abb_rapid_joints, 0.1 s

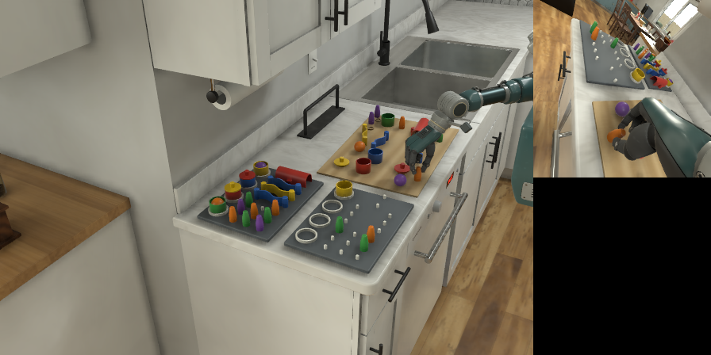R joints 42 76 -54 130 75 -51 0, 411 -172 47, 1 0 -100, 64 77 1, 6, tips 15 32 125, 15 62 126, 6 44 74, -10 40 66, -22 39 59. Torso joints 736. Base. Camera -31 1332 955, 48 -71 -52, -84 -53 -5
MoveAbsJ [42.2,76.4,-54.1,129.6,74.8,-50.6,0.0], vmax, fine, tool0;
g_MoveTo 6.0;
Set_thumb [14.9,31.7,124.5];
Set_index [15.3,61.8,125.6];
Set_middle [6.3,43.6,74.3];
Set_ring [-10.2,40.3,66.0];
Set_little [-21.7,38.9,59.4];
Set_torso [735.5];
Set_base [0.0,0.0,0.0];

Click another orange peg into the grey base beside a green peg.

MoveAbsJ [42.6,76.3,-53.9,129.8,75.0,-51.1,0.3], vmax, fine, tool0;
g_MoveTo 0.0;
Set_thumb [15.8,42.6,120.8];
Set_index [17.2,51.9,121.9];
Set_middle [6.3,43.6,71.3];
Set_ring [-10.2,40.3,63.5];
Set_little [-20.7,39.9,57.5];
